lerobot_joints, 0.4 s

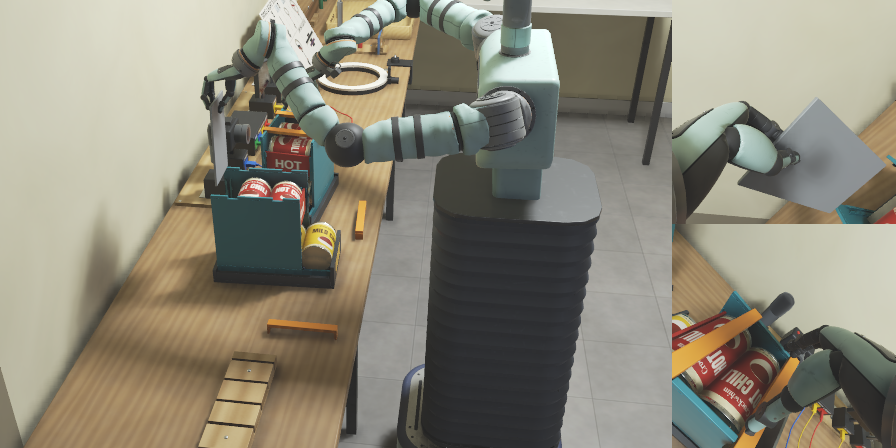R joints 82 67 -78 110 -143 76 -131, 528 -206 271, 0 0 -100, 100 0 0, 81, tips 13 -10 103, 18 89 104, 3 90 105. L joints 76 25 -25 73 60 -113 68, 656 139 412, 16 12 -98, -99 -1 -16, 0, tips 13 -34 104, 18 -44 106, 3 -44 105. Torso joints 330. Base. Camera 130 1790 1177, 13 -84 -53, -99 -15 -1
{"right_j1.pos": 81.8, "right_j2.pos": 67.5, "right_j3.pos": -78.1, "right_j4.pos": 110.2, "right_j5.pos": -143.1, "right_j6.pos": 76.2, "right_j7.pos": -131.1, "right_grip.pos": 100, "right_thumb_x.pos": 12.6, "right_thumb_y.pos": -10.3, "right_thumb_z.pos": 103.3, "right_index_x.pos": 17.8, "right_index_y.pos": 89.0, "right_index_z.pos": 104.3, "right_middle_x.pos": 3.4, "right_middle_y.pos": 89.6, "right_middle_z.pos": 105.3, "left_j1.pos": 76.1, "left_j2.pos": 25.5, "left_j3.pos": -24.6, "left_j4.pos": 73.1, "left_j5.pos": 60.1, "left_j6.pos": -113.4, "left_j7.pos": 67.7, "left_grip.pos": 0, "left_thumb_x.pos": 13.0, "left_thumb_y.pos": -33.6, "left_thumb_z.pos": 103.7, "left_index_x.pos": 17.7, "left_index_y.pos": -44.1, "left_index_z.pos": 105.6, "left_middle_x.pos": 2.8, "left_middle_y.pos": -44.1, "left_middle_z.pos": 104.9, "t1.pos": 329.7, "forward.pos": 0.0, "left.pos": 0.0, "turn_left.pos": 0.0}

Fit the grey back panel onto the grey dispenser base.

{"right_j1.pos": 81.7, "right_j2.pos": 67.5, "right_j3.pos": -78.1, "right_j4.pos": 110.2, "right_j5.pos": -143.1, "right_j6.pos": 76.2, "right_j7.pos": -131.1, "right_grip.pos": 100, "right_thumb_x.pos": 12.6, "right_thumb_y.pos": -10.3, "right_thumb_z.pos": 103.3, "right_index_x.pos": 17.8, "right_index_y.pos": 89.0, "right_index_z.pos": 104.3, "right_middle_x.pos": 3.4, "right_middle_y.pos": 89.6, "right_middle_z.pos": 105.3, "left_j1.pos": 74.8, "left_j2.pos": 26.2, "left_j3.pos": -24.5, "left_j4.pos": 74.7, "left_j5.pos": 59.9, "left_j6.pos": -111.0, "left_j7.pos": 65.6, "left_grip.pos": 0, "left_thumb_x.pos": 18.9, "left_thumb_y.pos": -71.9, "left_thumb_z.pos": 77.0, "left_index_x.pos": 14.7, "left_index_y.pos": -13.9, "left_index_z.pos": 85.5, "left_middle_x.pos": 4.9, "left_middle_y.pos": -28.1, "left_middle_z.pos": 94.8, "t1.pos": 329.7, "forward.pos": 0.0, "left.pos": 0.0, "turn_left.pos": 0.0}
